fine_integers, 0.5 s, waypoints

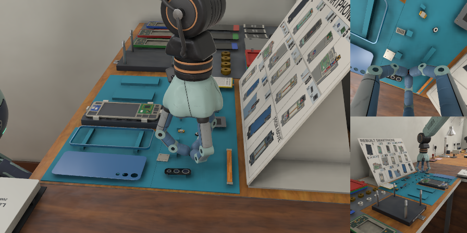R 519 -198 17, 1 -1 -100, 100 -2 1, 6, tips 0 -11 132, 9 5 132, -10 6 132. Base. Camera 559 -768 399, -11 87 -47, 99 12 0
51916,-19760,1652,22391,21904,11,588,0,-1099,13195,889,533,13187,-981,595,13193,0,0,0

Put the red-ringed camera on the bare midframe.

43890,-11053,2970,17980,25731,59,232,0,-982,13087,700,419,13035,-797,498,13042,-19,27,0
